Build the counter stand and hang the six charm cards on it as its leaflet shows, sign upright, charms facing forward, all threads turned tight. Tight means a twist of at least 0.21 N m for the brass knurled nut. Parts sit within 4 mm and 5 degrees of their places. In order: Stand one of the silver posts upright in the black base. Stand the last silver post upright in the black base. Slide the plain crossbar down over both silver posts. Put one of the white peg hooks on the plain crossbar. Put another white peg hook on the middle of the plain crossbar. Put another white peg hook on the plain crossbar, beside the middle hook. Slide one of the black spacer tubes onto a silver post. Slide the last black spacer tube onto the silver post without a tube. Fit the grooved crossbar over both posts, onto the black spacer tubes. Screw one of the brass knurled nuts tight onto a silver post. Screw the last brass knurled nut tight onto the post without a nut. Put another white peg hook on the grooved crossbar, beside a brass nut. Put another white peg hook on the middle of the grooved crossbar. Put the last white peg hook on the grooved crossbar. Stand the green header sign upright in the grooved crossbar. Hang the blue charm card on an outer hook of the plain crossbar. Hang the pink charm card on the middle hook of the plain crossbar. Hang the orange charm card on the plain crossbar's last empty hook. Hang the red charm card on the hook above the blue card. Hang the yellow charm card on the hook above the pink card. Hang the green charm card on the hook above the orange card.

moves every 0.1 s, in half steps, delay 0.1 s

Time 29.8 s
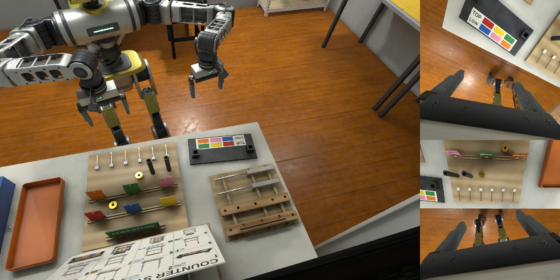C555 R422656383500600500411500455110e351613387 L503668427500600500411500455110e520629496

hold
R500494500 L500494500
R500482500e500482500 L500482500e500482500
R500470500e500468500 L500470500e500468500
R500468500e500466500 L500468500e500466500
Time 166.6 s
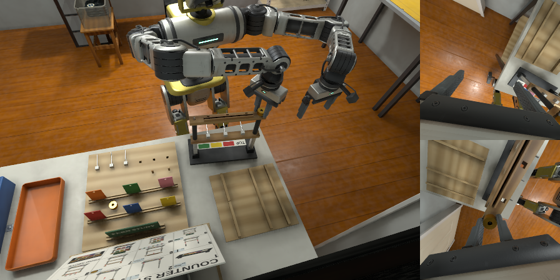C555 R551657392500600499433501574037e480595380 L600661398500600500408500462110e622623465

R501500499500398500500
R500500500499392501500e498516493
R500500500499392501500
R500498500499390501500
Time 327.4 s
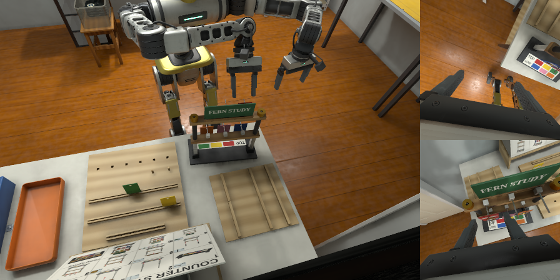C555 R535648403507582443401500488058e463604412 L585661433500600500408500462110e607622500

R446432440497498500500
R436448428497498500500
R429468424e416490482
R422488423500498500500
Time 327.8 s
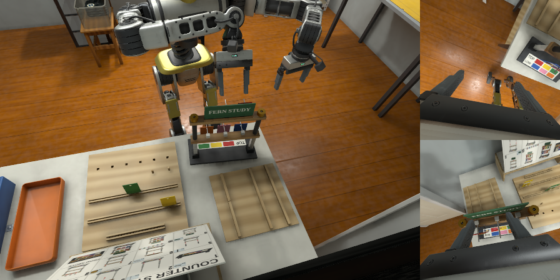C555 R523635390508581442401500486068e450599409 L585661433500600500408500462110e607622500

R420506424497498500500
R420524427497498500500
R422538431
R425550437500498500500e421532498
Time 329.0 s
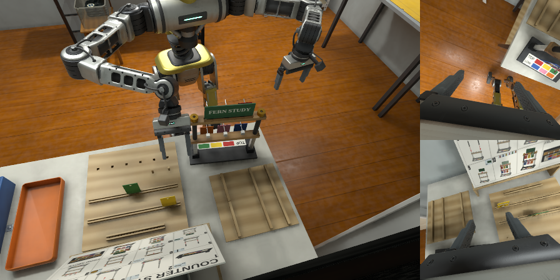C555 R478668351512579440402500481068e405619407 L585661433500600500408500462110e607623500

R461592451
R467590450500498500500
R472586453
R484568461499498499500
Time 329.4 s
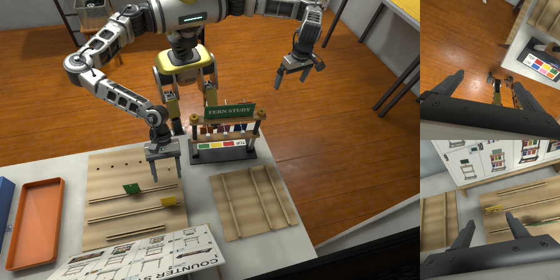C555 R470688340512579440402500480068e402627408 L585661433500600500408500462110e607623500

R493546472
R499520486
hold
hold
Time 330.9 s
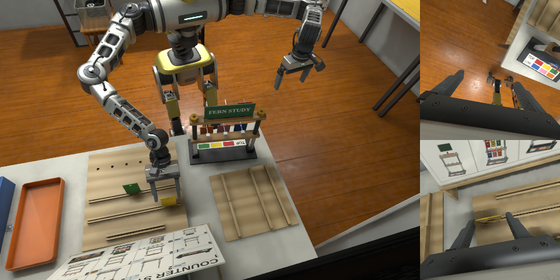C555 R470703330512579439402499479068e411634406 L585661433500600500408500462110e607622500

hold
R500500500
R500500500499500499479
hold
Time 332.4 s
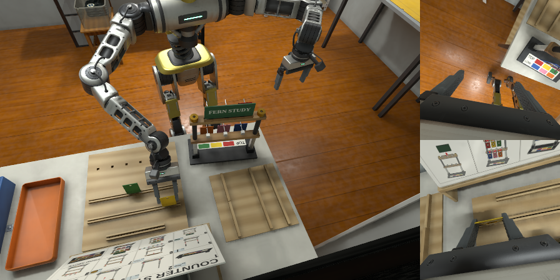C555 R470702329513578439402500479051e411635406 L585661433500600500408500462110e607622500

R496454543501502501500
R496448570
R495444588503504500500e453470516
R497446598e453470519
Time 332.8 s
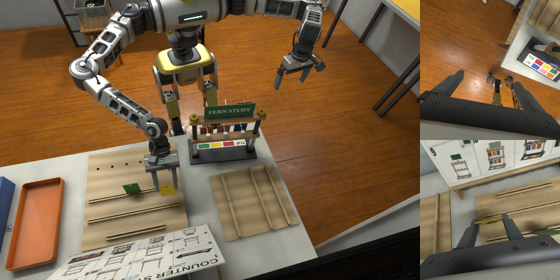C555 R470692338512578439402500480051e404630408 L585661433500600500408500462110e607622500

R499450602503502500500e463474517
R502456602503502503500
R506460603504504501500
R512464606
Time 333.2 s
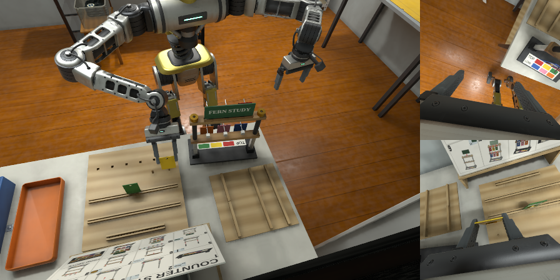C555 R469681359511579440402500482051e395625412 L585661433500600500408500462110e607623500

R522468607503504500500
R531472605
R544476600503504503500e554484471
R557480595e582482464
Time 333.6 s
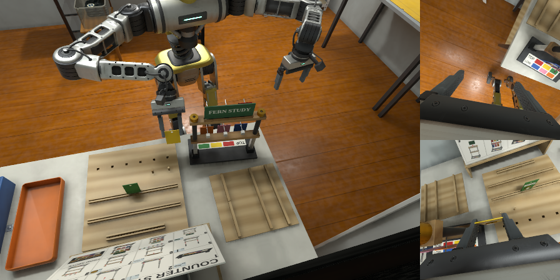C555 R474674382510580441401500484051e397623411 L585661433500600500408500462110e607623500

R570482586503502500500e603486464
R581482574503502500500e618490469
R589478563503504500500e626490477
R594476554e626474490
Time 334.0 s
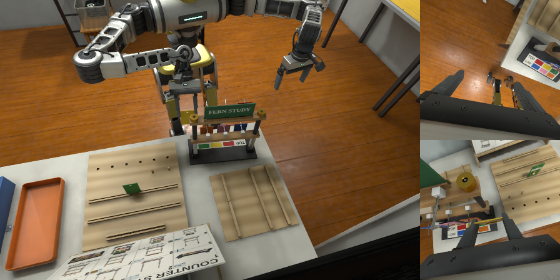C555 R488670400508581442401500486051e417620404 L585661433500600500408500462110e607623500

R598472544e622456506
R601470535503500500500e611446518
R587472523e587452523
R563478511e560472520
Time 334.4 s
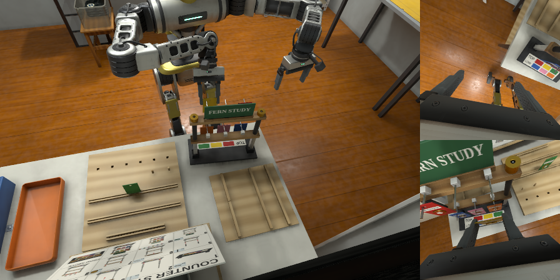C555 R509664410506582443401500488051e444611404 L585661433500600500408500462110e607623500

R536486503e529488510
R514494499
hold
hold
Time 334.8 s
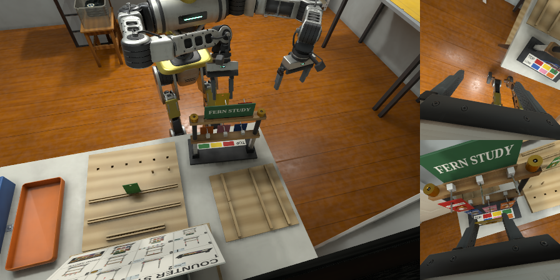C555 R518661411507582443401500488051e452607407 L585661433500600500408500462110e607623500

hold
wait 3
R502494491
R505488486
R506486478499500501500
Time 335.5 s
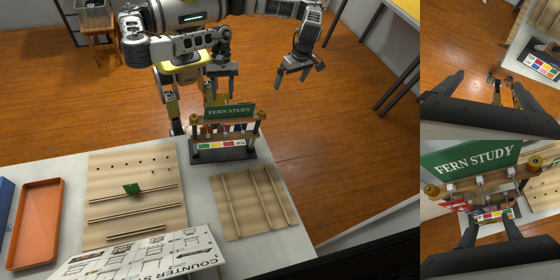C555 R518660411507582443401500488051e452607407 L585661433500600500408500462110e607623500

R506490476
R506496473
R504502471499500499500
R504504471
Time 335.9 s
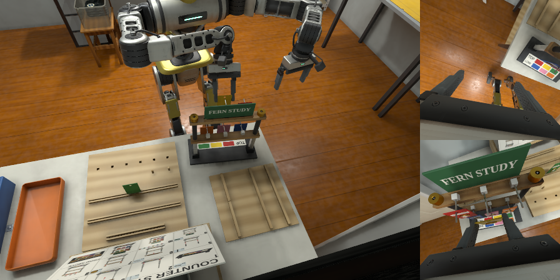C555 R519658406506582443401499488051e451607407 L585661433500600500408500462110e607623500

R504504471
R503504473
R502504477
R502506486
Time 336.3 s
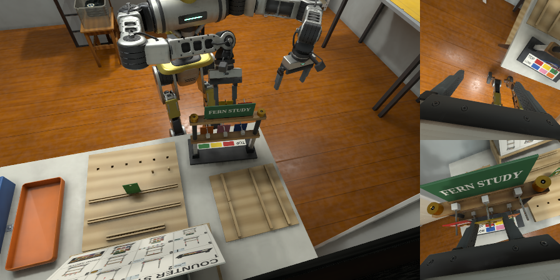C555 R520659400507582443401500488051e449608406 L585661433500600500408500462110e607623500

R501508496
hold
hold
hold
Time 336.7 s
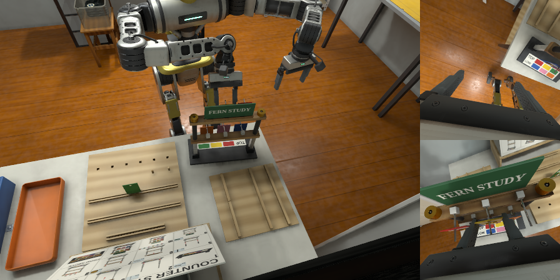C555 R520660398507582442401500488051e449609406 L585661433500600500408500462110e607623500

hold
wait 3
R500500500500500500510
R500500500500500500507
hold
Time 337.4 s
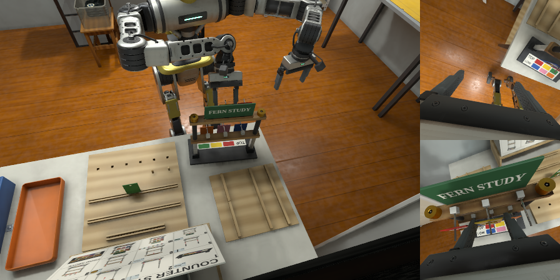C555 R520660398507582442401500488060e449609406 L585661433500600500408500462110e607623500

hold
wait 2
R499488507
R498476517
R495464526
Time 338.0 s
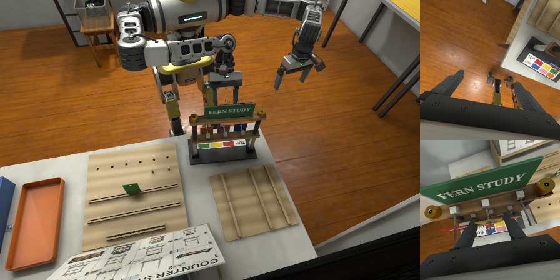C555 R520659398507582443401500488058e449609406 L585661433500600500408500462110e607623500

R494458527e499470507
R481450523
R464448516500498500510
R439454498
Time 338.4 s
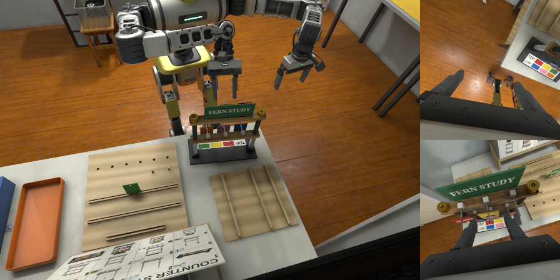C555 R518650404507581442401500488058e448603407 L585661433500600500408500462110e607623500

R420464484497498500500
R407480472497498500500
R401496463
R402514459500498500500e383520507
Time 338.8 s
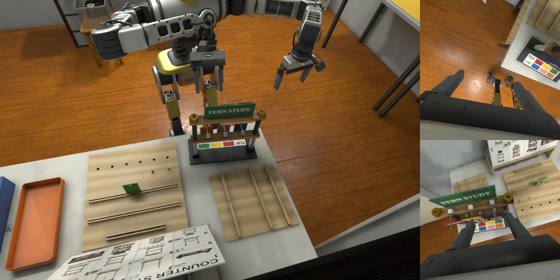C555 R502643401508581441401500486068e431601406 L585661433500600500408500462110e607623500

R405526456499496501500e382524516
R409534454
R413542453497498500500
R416548450
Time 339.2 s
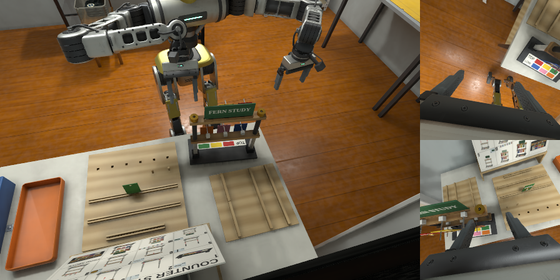C555 R482647392510580441401500484068e406606409 L585661433500600500408500462110e607623500

R420552448
R424558447500498500500
R428560445
R431562442
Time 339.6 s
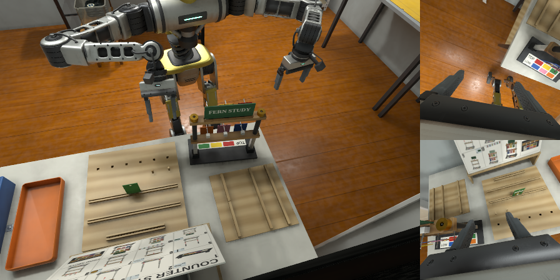C555 R464659381511580441402500482068e386617418 L585661433500600500408500462110e607623500

R435564441497500500500
R438568440497498500500
R442568439
R443568437e486508512
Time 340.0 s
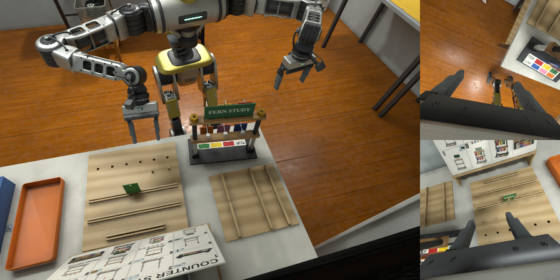C555 R450673368511579440402500481068e377623427 L585661433500600500408500462110e607623500

R448570436
R453568436499498499500
R459566438
R471552452
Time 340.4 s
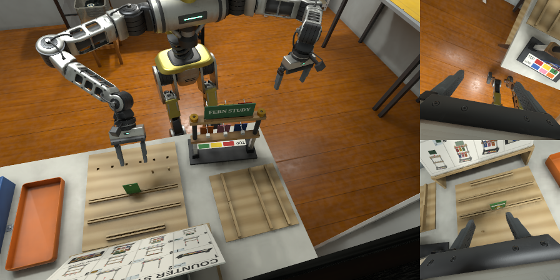C555 R439688354512579440402500480068e375626428 L585661433500600500408500462110e607622500

R483536468
R495516485
hold
R500500500499500501500
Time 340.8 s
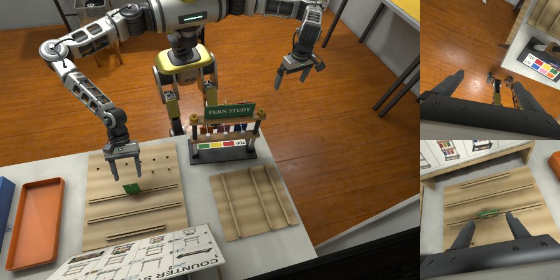C555 R434696347513579440402500480068e377628426 L585661433500600500408500462110e607622500

hold
hold
hold
hold
R504508493
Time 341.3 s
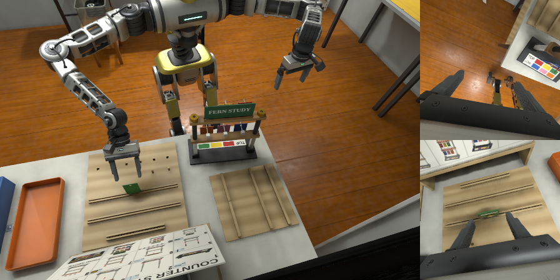C555 R434696347512578439402499480068e378628426 L585661433500600500408500462110e607622500

R505516486
R506526478
R507530477500498497500
R506528478
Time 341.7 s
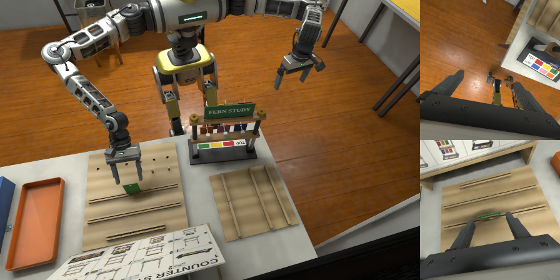C555 R435699344512578439402499480068e380629423 L585661433500600500408500462110e607622500

R504520484500500500500
R502512491
hold
hold
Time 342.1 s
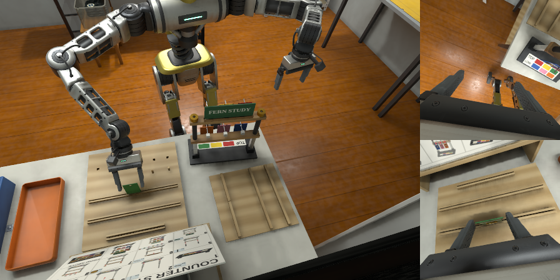C555 R436704341513578439402500479068e383631421 L585661433500600500408500462110e607622500

R500498500500500500479
hold
R500500500
hold
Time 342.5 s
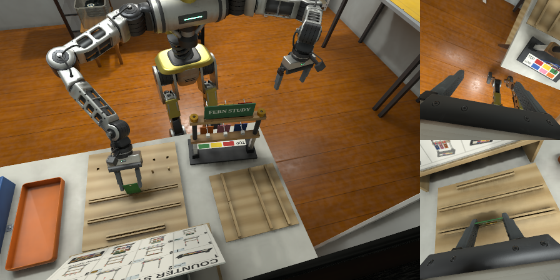C555 R436704340513578439402500479051e383631421 L585661433500600500408500462110e607622500

hold
R500500500500500500494
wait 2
R500486500
R501470501
R510464509
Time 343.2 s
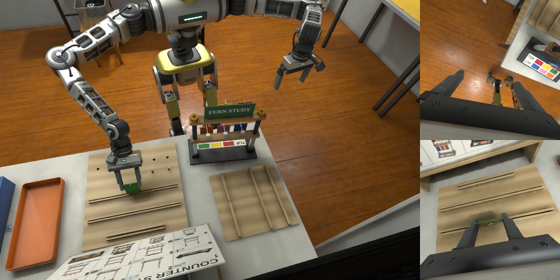C555 R436702340513578439402500479051e383630421 L585661433500600500408500462110e607622500

R521466522e493484505
R539462544e493484505
R555456564e493484505
R564456575
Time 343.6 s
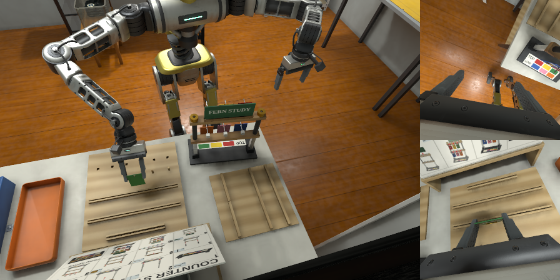C555 R442694347513578439402500479051e381627422 L585661433500600500408500462110e607623500

R566458576
R566462579
R563464582
R562468584503502500500
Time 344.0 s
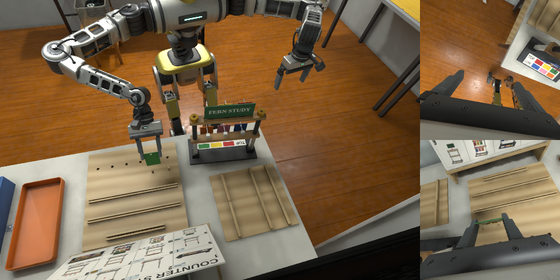C555 R456685364513578439402500480051e382626421 L585661433500600500408500462110e607623500

R562472584504504501500
R565472584504506501500e559488456
R567470583504508501500e573484453
R570468578504508501500e584482452
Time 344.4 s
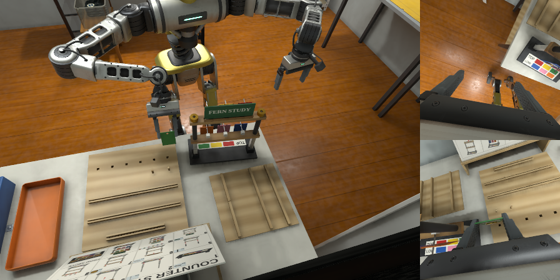C555 R470678383510580441401500483051e391624414 L585661433500600500408500462110e607623500

R573464572506506500500e596482458
R575460566504504501500e605480463
R576456565504504501500e611476471
R578452560e610472481
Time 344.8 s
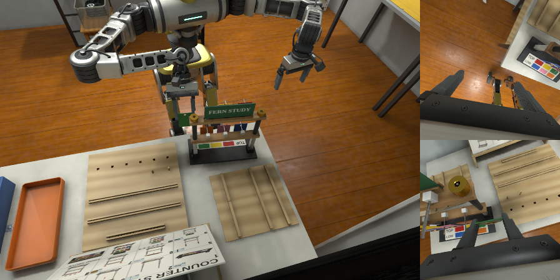C555 R485670398507582443401500487051e411620405 L585661433500600500408500462110e607622500

R575454555e602460493
R558464540e581452504
R539476522e551464506
R519488509
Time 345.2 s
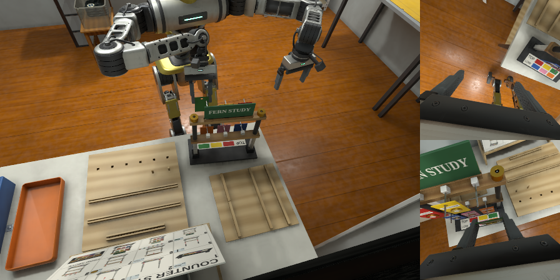C555 R499661408506582443401500488051e433612403 L585661433500600500408500462110e607623500

hold
hold
hold
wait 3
R504494493
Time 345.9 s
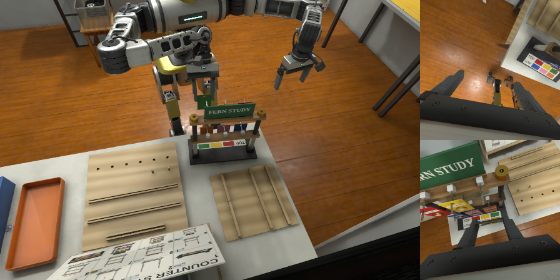C555 R501660409507582443401500488051e435610403 L585661433500600500408500462110e607623500

R507488487
R508488480
R506492476
R506496473
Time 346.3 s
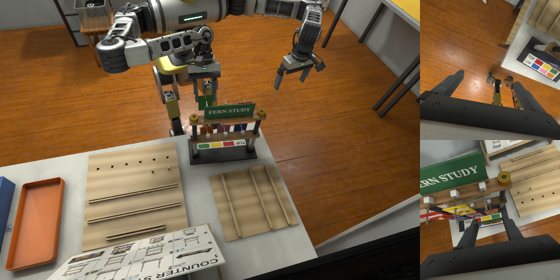C555 R502658406507582443401500488051e435610404 L585661433500600500408500462110e607623500

R504500471
R502504472
R503504473
R505504474
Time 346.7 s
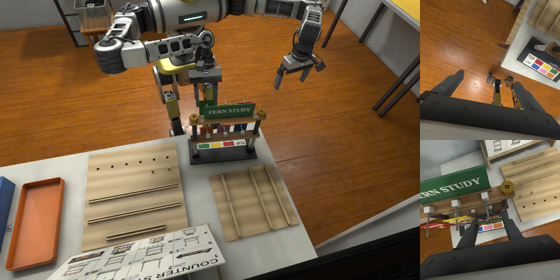C555 R503658400507582443401500488051e433610403 L585661433500600500408500462110e607623500

R503504479
R501506487
R501508496
hold
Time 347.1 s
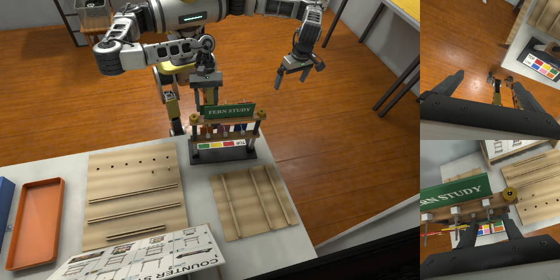C555 R504660396507582443401500488051e432611403 L585661433500600500408500462110e607623500

hold
hold
hold
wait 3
R500500500500498500510
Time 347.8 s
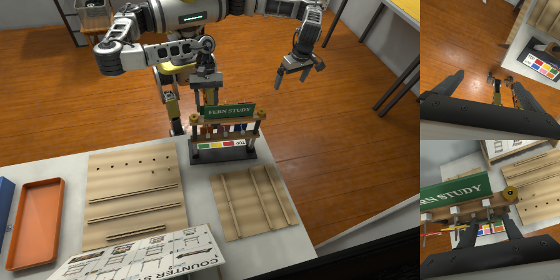C555 R504660396507582443401500488051e432612403 L585661433500600500408500462110e607623500

R500500500500498500507
hold
hold
hold
hold
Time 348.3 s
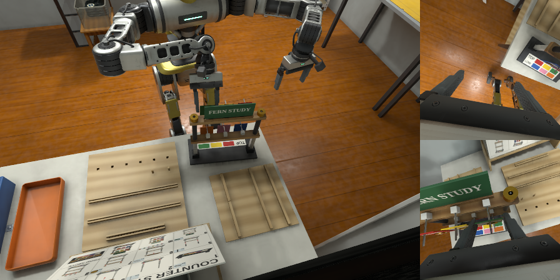C555 R504660396507582443401500487058e432612403 L585661433500600500408500462110e607623500

R497490506
R498480514
R498472520
R498468526
R495464538e510462509
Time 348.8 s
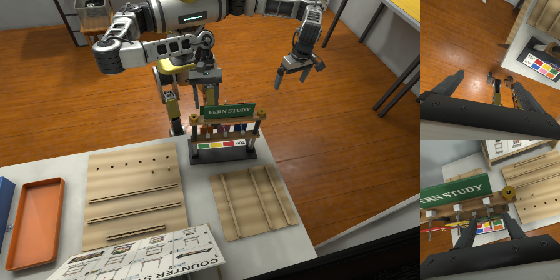C555 R503656399507582443401500487058e432610403 L585661433500600500408500462110e607623500

R494462554e513442515
R492464568e518438519
R490470573e521436525
R493480558e519452520
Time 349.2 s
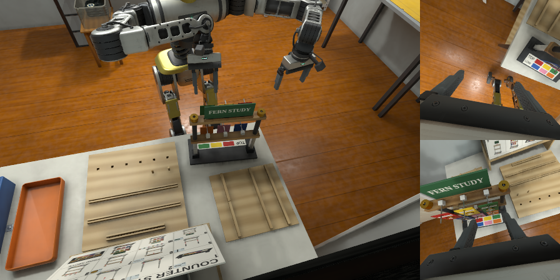C555 R502648409508582443401500487058e435600406 L585661433500600500408500462110e607622500

R496490537e513468515
R498496517e506482508
hold
hold
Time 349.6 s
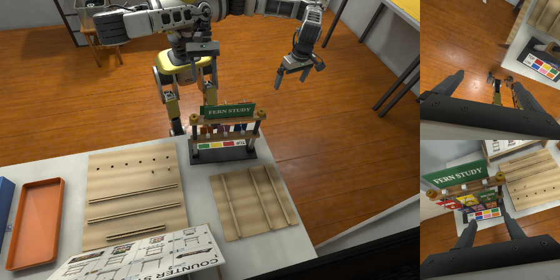C555 R501646418507582443401500487058e437592410 L585661433500600500408500462110e607622500

hold
hold
hold
hold
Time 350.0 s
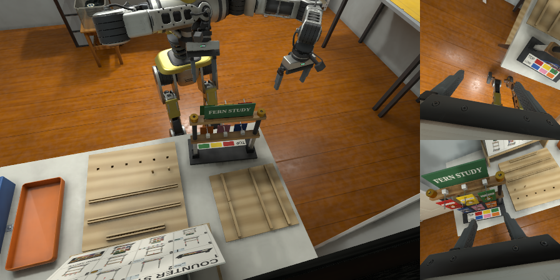C555 R501646418507582443401500487058e438591410 L585661433500600500408500462110e607622500

hold
hold
hold
hold
